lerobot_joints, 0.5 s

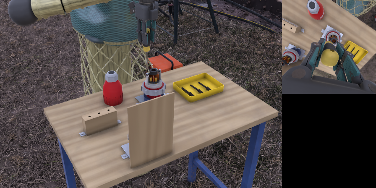R joints 102 54 96 119 -75 -100 -121, 610 -200 324, -4 0 -100, -13 99 0, 31. Torso joints 729. Base. Camera 1723 -943 913, -71 45 -54, 55 84 -2
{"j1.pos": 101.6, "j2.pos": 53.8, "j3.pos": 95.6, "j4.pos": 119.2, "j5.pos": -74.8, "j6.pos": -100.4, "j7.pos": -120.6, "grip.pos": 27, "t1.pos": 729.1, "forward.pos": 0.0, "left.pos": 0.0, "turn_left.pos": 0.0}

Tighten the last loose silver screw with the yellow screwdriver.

{"j1.pos": 100.7, "j2.pos": 53.7, "j3.pos": 96.5, "j4.pos": 119.2, "j5.pos": -75.2, "j6.pos": -101.2, "j7.pos": -132.7, "grip.pos": 19, "t1.pos": 729.3, "forward.pos": 0.0, "left.pos": 0.0, "turn_left.pos": 0.0}
